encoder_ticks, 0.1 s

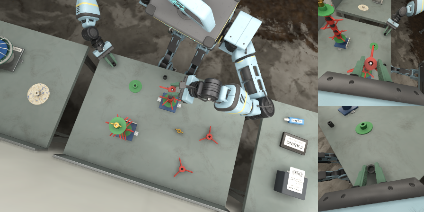R joints 99 86 -95 120 120 -40 -66, 404 -297 820, 19 68 -71, 97 -26 0, 22. L joints 103 52 -46 127 102 -75 -2, 430 115 1072, 18 -68 -71, -97 -25 0, 35. Torso joints 371. Camera 686 201 1960, -18 -11 -98, -53 85 0
3180,3031,972,3409,3409,1591,1298,22,3222,2638,1521,3488,3205,1190,2030,35,371

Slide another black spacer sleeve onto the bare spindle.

3178,3030,971,3405,3416,1588,1290,0,3190,2648,1514,3502,3182,1210,2020,0,371
